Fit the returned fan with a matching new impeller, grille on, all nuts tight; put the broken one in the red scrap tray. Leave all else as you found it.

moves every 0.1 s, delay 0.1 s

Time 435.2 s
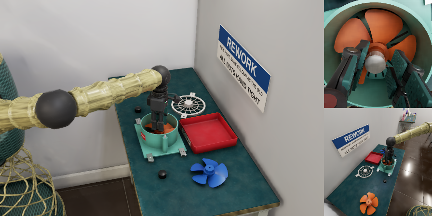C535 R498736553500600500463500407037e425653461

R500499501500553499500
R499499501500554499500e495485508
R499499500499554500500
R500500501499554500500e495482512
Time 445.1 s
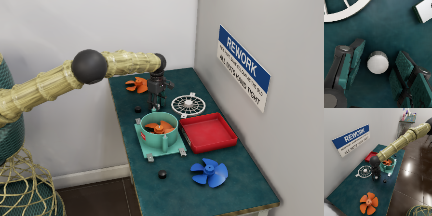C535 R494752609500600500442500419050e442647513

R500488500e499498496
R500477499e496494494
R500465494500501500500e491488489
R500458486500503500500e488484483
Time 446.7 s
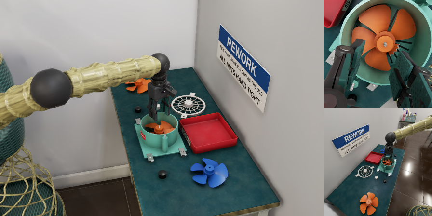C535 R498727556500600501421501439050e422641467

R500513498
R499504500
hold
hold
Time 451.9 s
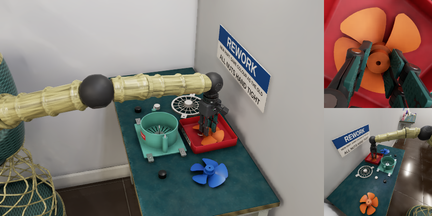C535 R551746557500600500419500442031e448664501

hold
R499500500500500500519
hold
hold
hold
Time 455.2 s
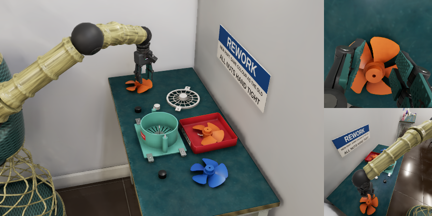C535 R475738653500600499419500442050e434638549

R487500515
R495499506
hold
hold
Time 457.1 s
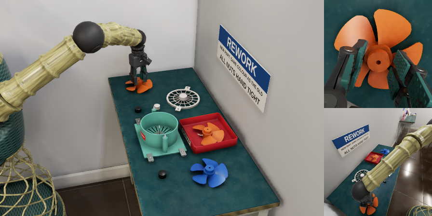C535 R470746659500600500419500442044e434640555

hold
R500500500
R500500500500500500484
hold
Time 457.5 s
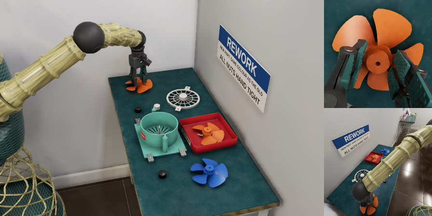C535 R470746659500600500419500442044e434640556

hold
hold
R500498500
R501489499500500500496
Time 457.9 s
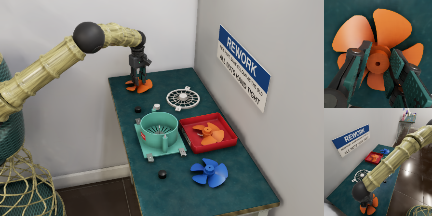C535 R469747659500600500419500442031e434640556

R502480494
R505476481
R508477467
R512479457e500488458
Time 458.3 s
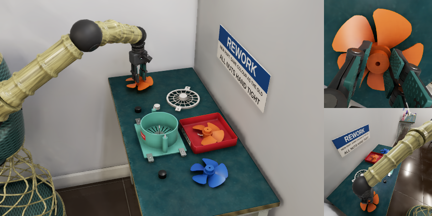C535 R471739654500600500419500442031e433637551

R513481453e500491454
R513482451e498491454
R512482451e496492456
R513482451
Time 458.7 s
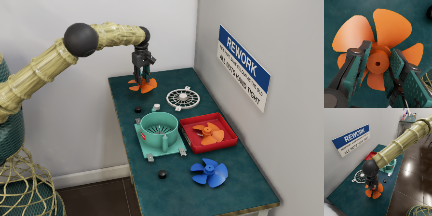C535 R476731634500600500419500442031e433632533

R513482451
R514482451
R513483451500499500500e493498457
R513485451e493501457
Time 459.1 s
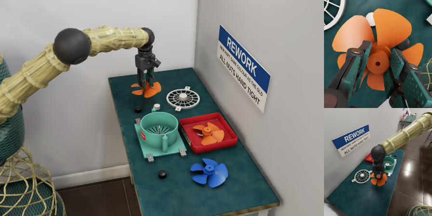C535 R482723613500600500419500441031e429629514

R513488449e493502458
R514492448499500500500e492504460
R514494449e492506461
R514497449e492508462
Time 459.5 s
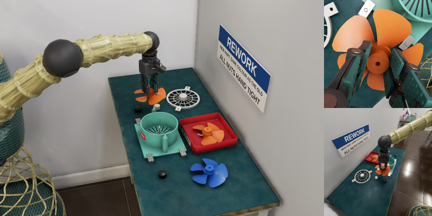C535 R488719591500600501419501441031e426630495

R514499449e492508463
R513500448e491509464
R513500449e491511465
R512502453e492512469
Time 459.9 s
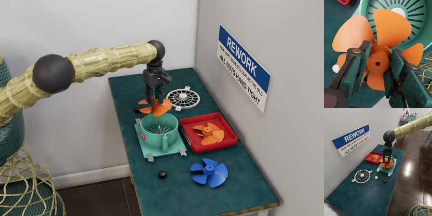C535 R494718569500600501419500441031e422634478

R511506460499499500500e494511475
R507513474e498510485
R503516488
R500511497
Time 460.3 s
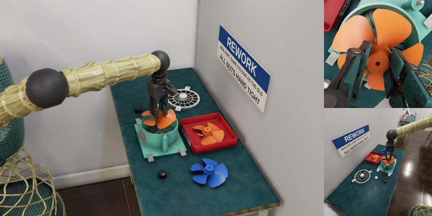C535 R498722554500600500420500440031e420639466

R500503500
hold
hold
R499500501
R499501501
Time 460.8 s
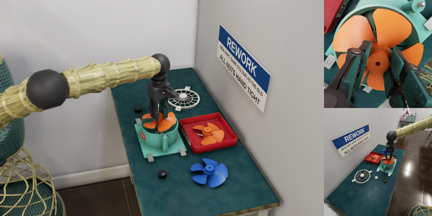C535 R498724553500600500420500440031e420640466

R500502500
R500504500
R500505500
R500505501
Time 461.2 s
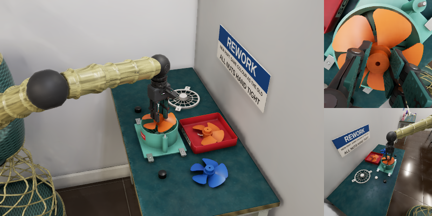C535 R498725553500600500420500440031e420640466

R499505501
R499505501
R500504500
R500504500
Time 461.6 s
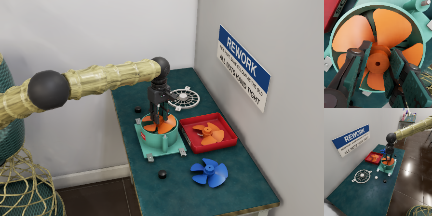C535 R498728553500600500420500440031e421641466

R499505501
R499505501
R500505501
R499505500
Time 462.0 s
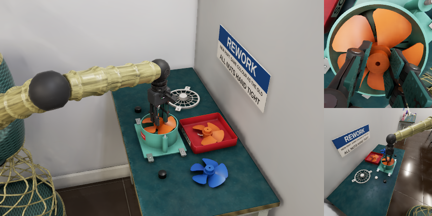C535 R498730553500600500420500440031e421641467

R499505500
R499505500
R499505501
R499505501
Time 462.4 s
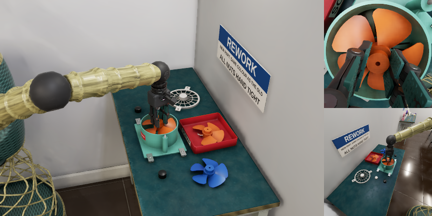C535 R498733553500600500420500440031e422642467

R499505500
R499505500
R499505500
R499505501e503505499
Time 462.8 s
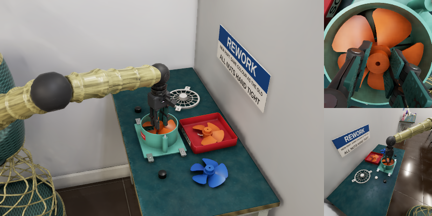C535 R498735553501600500420500440031e422642467

R499505501
R499505500
R499505500
R499505501
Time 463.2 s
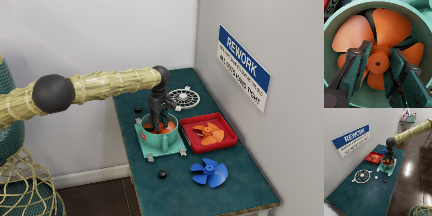C535 R498737553500600500420500440031e423644467

R499505501
R499505501
R499505500
R499505500
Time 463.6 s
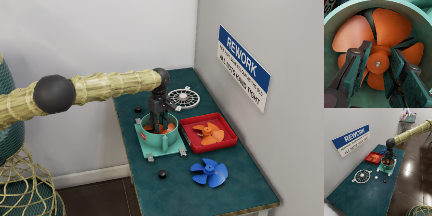C535 R498740553500600500420500440031e424644467

R499505500
R499506500
R499499501
hold
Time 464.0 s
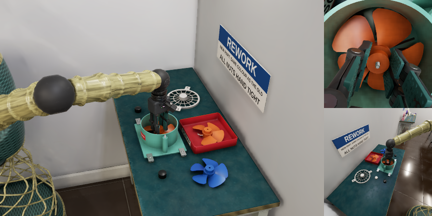C535 R498741553500600500420500440031e424645467

hold
hold
hold
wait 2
R499499500500500500519
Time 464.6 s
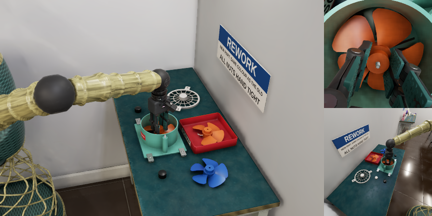C535 R498741554500600500420500440031e424644467

hold
hold
hold
R500498500
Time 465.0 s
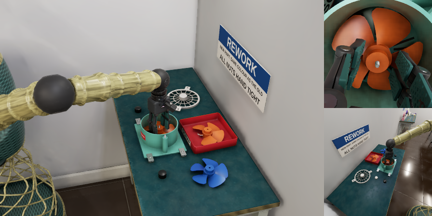C535 R498741553500600500420500440050e424644467

R500489501
R500479502
R499468507
R499463514e496488508
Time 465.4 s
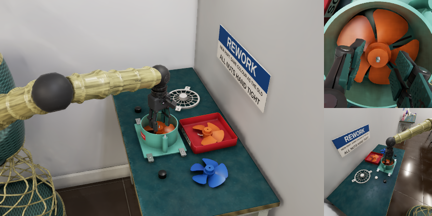C535 R498735554500600500420500440050e423643467

R498470529500497501500
R497482543500494501500
R497492551500493500500
R496498554500492500500e515495539
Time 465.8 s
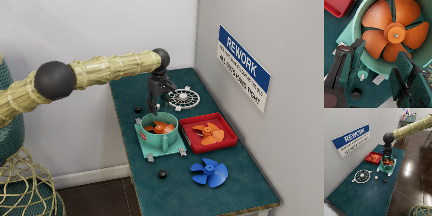C535 R497724568499600500423499436050e424638475

R496501554500492500500e516499540
R497507553500493500500e516501540
R497516551501493499500e516504539
R496524547501492499500e516508537
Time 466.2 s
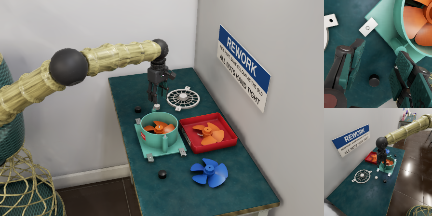C535 R496725590499600499431499428050e430636493

R497532541501492500500e516513534
R498537534501493500500e516516530
R498533525500494500500e513515522
R499523515500496499500
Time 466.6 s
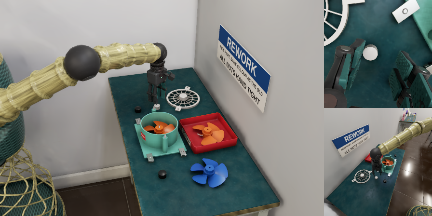C535 R495739607499600499439499420050e437641508

R499511507
R499504502501500500500
hold
hold
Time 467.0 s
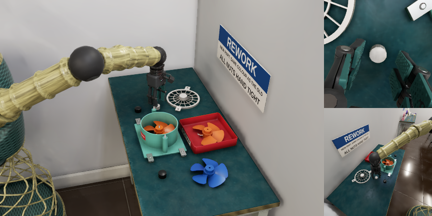C535 R494744610500600500441500419050e439644512

R500504500
R499509500
R499513500
R500514500500500500490
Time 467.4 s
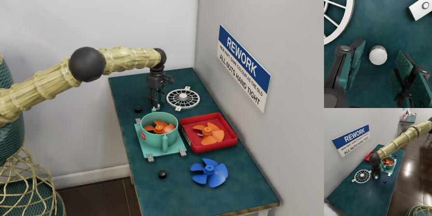C535 R494746610500600500441500419050e440644512

R500513500
R500510500
R499506500
hold
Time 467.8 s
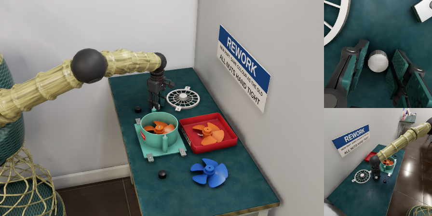C535 R495751610500600500441500419040e441646513

hold
R500500500500499500484
hold
hold
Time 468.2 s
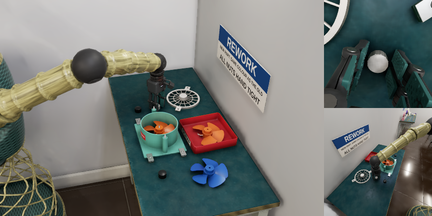C535 R494752609500600500442500419032e441647513

hold
R500498501
R500489500500501500496
R500478497500499500500
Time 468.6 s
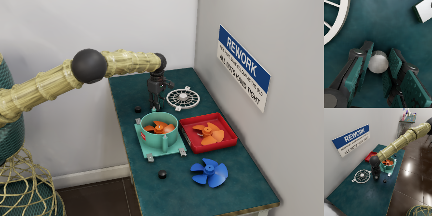C535 R494751610499600500442500419026e441647513

R500466487500493499500e492491481
R501460478500487500500e491492471
R502457471500484500500e489492466
R502459468500483501500
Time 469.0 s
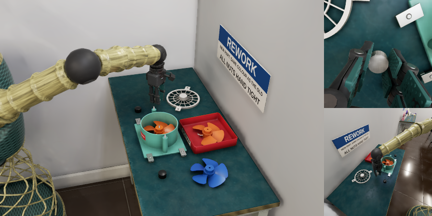C535 R495736603500600501453501412026e438643506

R503467464500482500500
R503477459500482500500
R503488453499482501500e490508458
R504496449499482501500e490513456
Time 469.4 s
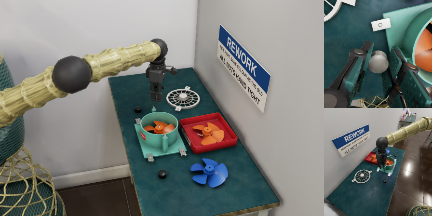C535 R496724586500600501477501403026e433641490

R504501447500482500500e489515455
R504504447500482500500e489517456
R503512451499482500500e490520460
R503520457499484500500
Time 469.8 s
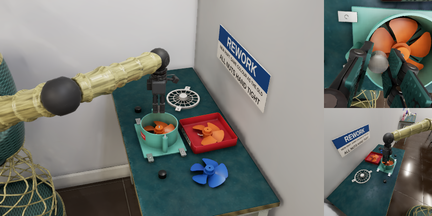C535 R498725564500600501505501400026e428648470

R502522470499488500500
R501517483499493500500
R500510494499497500500
hold
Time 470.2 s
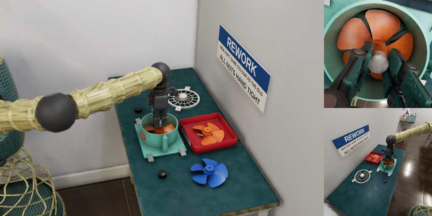C535 R499733552500600500520500402026e425655459

hold
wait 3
R499499502
hold
R500499501
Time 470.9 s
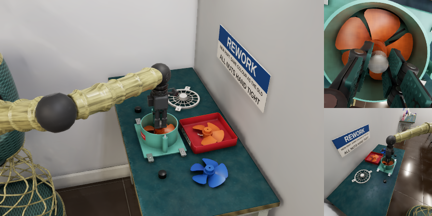C535 R498734552500600500520500402026e425655459

R500499500
hold
hold
R499501501
R499504501
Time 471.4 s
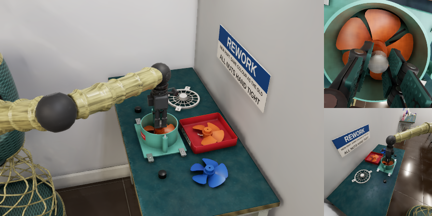C535 R499733552500600500520500402026e425655459

R500505500500503500500
R500504500500506500500
R500504500500511500500
R499506501500515500500
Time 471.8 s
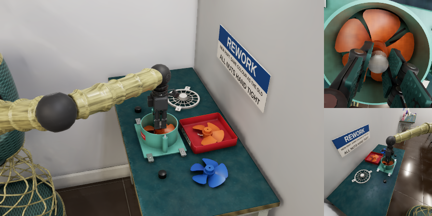C535 R498735552500600500514500401026e426655460

R500507501500517500500e501501500
R500509500500520500500
R500509500500529500500
R500509500499538500500
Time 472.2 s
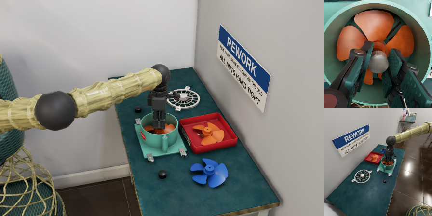C535 R498735553500600501486501401026e425654460

R500509500499546501500e499490508
R500509500500551501500e498490507
R500509500500553500500e497487508
R500509500499554500500e497485511
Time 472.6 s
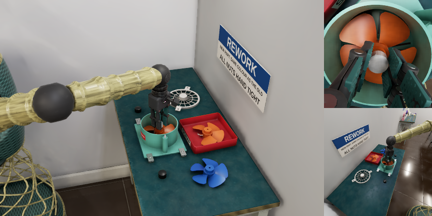C535 R498735553500600501427501432026e424649462

R500509500499555501500e497483513
R501509500499556501500e496482514
R501509499499556500500e496481516
R501509499499557500500e495480518
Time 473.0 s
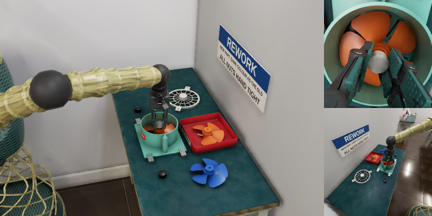C535 R498735553500600501400500506026e422641467

R501509500499557500500e494479520
R500509500500557500500e494478522
R500509500500557500500e494478524
R500509499499556501500e494478527
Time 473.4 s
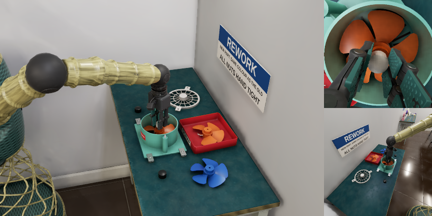C535 R498735553501600501437499577026e419632475

R501509499499557501500e494477531
R501507499499557500500e493476533
R501505498499557500500e492476535
R501503498498557500500e491476539
